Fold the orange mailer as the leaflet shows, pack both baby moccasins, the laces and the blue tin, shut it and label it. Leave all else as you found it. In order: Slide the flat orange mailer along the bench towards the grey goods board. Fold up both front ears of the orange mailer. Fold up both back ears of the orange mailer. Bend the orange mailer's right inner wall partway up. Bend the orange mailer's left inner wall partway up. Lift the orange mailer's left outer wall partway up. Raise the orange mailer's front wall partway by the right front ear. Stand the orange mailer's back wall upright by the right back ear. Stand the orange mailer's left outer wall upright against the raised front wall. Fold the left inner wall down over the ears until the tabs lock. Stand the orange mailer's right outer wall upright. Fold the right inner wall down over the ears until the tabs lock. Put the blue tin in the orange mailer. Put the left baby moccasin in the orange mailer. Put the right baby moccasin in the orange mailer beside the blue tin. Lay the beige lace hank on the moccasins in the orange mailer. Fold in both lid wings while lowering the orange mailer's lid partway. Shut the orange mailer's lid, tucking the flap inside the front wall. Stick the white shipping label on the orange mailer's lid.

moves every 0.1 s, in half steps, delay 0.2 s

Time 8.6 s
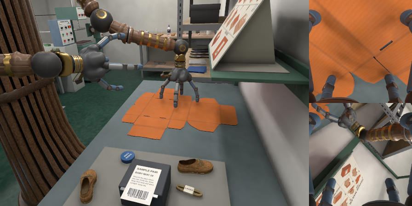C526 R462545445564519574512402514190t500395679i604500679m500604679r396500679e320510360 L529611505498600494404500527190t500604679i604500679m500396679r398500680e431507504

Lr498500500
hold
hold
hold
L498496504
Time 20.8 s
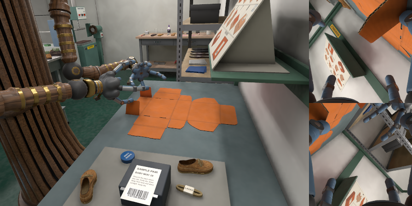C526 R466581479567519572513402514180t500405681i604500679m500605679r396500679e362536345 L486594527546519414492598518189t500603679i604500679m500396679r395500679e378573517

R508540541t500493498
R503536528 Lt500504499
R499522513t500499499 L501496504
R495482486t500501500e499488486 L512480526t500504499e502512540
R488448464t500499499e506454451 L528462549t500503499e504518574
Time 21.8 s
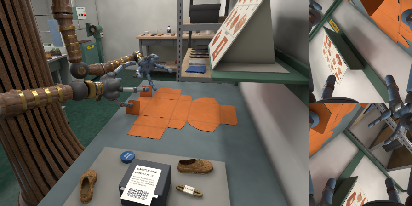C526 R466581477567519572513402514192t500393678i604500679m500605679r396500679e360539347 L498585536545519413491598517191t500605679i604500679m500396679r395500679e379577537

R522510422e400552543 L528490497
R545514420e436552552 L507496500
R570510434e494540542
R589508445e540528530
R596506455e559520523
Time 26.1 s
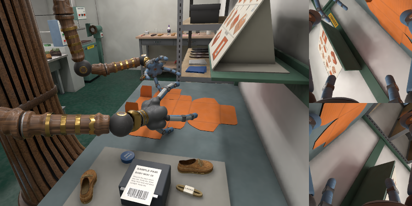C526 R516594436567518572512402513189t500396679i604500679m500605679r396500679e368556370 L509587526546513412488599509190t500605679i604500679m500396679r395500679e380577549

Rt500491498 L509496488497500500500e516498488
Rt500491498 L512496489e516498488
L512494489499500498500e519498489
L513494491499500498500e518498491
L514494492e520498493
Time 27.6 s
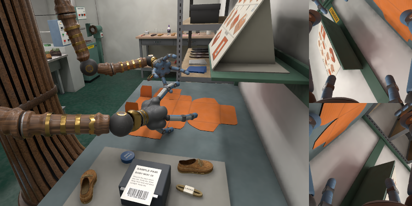C526 R516594436567518572512402513189t500396679i604500679m500605679r396500679e368556370 L521583520545509411490599505190t500605679i604500679m500396679r395500679e392575546

L515492507e518496507
L513494508503500498500e516496508
L513494508e514496509
Rt500491498 L512496509502498499500e514496509
L510496510503498500500e513496511
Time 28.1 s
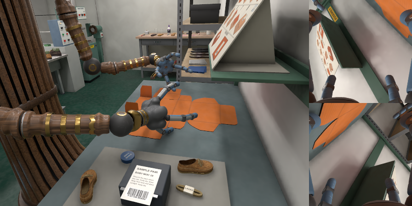C526 R516594436567518572512402513189t500396678i604500679m500605679r396500679e368556370 L526581522545510411492599507190t500605679i604500679m500396679r395500679e396574548

L510496510504500499500e514496512
L509498513e517496513
L509498513503500500500e514496512
L508498511503500500500e512496513
Rt500490497 L507500512503500500500e509496513
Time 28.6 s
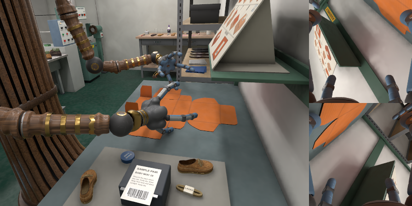C526 R516594436567518572512402513189t500395679i604500679m500605679r396500679e368556370 L529581524546512412492599509190t500605679i604500679m500396679r395500679e399573551

L505500514503500500500e509496513
L504500512504500499500e508496511
L505500511e508496511
L504500509503500500500e508498511
Rt500491496 L503500510e507498510
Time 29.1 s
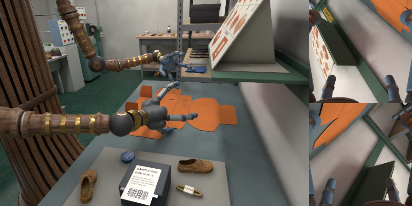C526 R516594436567518572512402513190t500395679i604500679m500605679r396500679e368556370 L532581528546515412492599512190t500605679i604500679m500396679r395500679e401573555

L503500510503498500500e504498509
L502502509e504496509
L500502510503500500500e506496508
L502500509e506498508
L501500504e506498508
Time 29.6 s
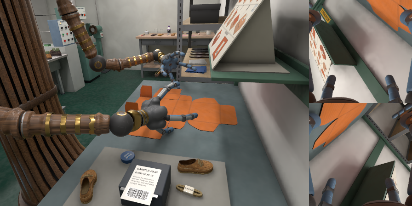C526 R516594436567518572512402513190t500395679i604500679m500605679r396500679e368556370 L533582530546517413492599515190t500605679i604500679m500396679r395500679e402572557

L499502506
L498500504503500500500
L500500503
hold
hold
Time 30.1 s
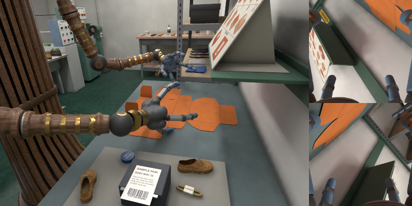C526 R516594436567518572512402513190t500395678i604500679m500605679r396500679e368556370 L533583532546518413491598516190t500605679i604500679m500396679r395500679e403572559

Rt500491498
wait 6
Rt500490496
hold
hold
L530508503
L561518505
Rt500491497 L571524505
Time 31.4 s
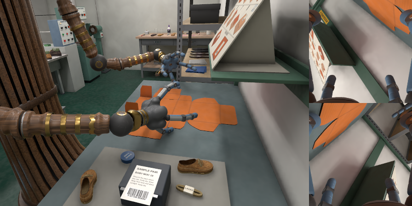C526 R516594436567518572512402513190t500395679i604500679m500605679r396500679e368556370 L534583532546519413491598517190t500605679i604500679m500396679r395500679e403572559

L560532503
L533540498
L510542493
L498526494
hold
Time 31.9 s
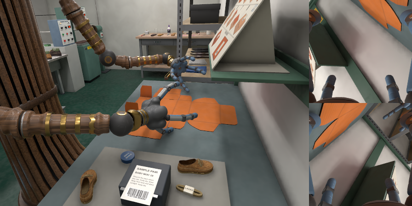C526 R516594436567518572513402513190t500395679i604500679m500605679r396500679e368556369 L549591533545518413492598516190t500605679i604500679m500396679r395500679e418565563

L497500500t500501499
Lt500502499
R500504503 L499500498
R501502512 L496500491t500503499
R502502523 L494498482
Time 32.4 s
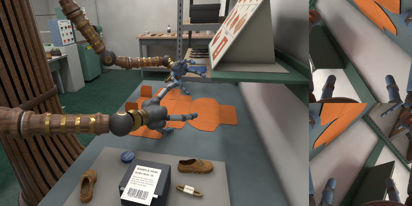C526 R516594436567518572512402513190t500395679i604500679m500605679r396500679e368556369 L549594532546519413491598517188t500603679i604500679m500396679r395500679e418565562

R505504526 L493498480t500503499
R504504522t500492497 L495498484t500503499
R501504514 L496490491t500503499
L496482491
L496472491
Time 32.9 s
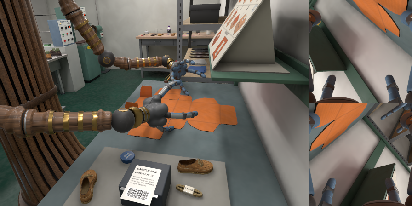C526 R517594440567520571513402515191t500394678i604500679m500605679r396500679e370555369 L548594529546520414492598518191t500606678i604500679m500396679r395500679e416566561

Rt500492498 L495462486496500501500t500497502
L492458479t500496502
L490456470t500494503
L486458458t500493502
Rt500493498 L485466446t500494502
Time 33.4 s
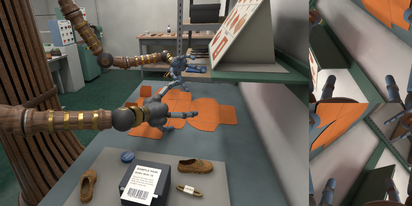C526 R517594440567521571513402516190t500395679i604500679m500605679r396500679e370555368 L547585527547521414492598519194t500609678i604500679m500396679r395500679e414567560

R498504507 L484480437t500498500
R497504502 L481494434
Rt500493498 L480508433t500508498
L481518434t500512497
R498504504 L483528436t500517496
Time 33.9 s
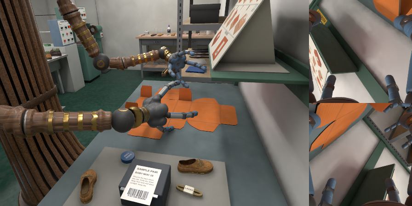C526 R516594440567520572513402515190t500395679i604500679m500605679r396500679e370555369 L543578513546520414491598518177t500592681i604500679m500396679r395500679e409570556

L482538439t500518496
R498502504 L484536447t500508498
L484540462
L489536475
L496522491t500499500
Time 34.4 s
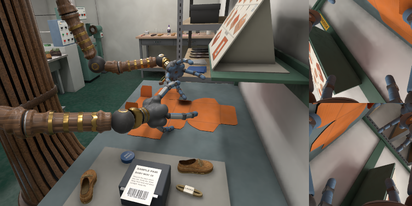C526 R516594439567519572513402514189t500396679i604500679m500605679r396500679e369556370 L539586496546519413491598517194t500609678i604500679m500396679r395500679e403572551

L503484518
L510448540t500499500
L518442561
L518462571t500498501
L517496567t500498501
